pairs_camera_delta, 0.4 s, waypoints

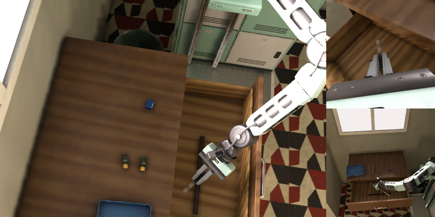R 116 235 1253, -60 68 43, -65 -72 24, 11. Camera 1946, 8 -38 -92

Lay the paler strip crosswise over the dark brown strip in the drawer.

position x=-38 y=-5 z=+68 rotation rx=-1.7 ry=+8.9 rz=+21.8 grip=-11
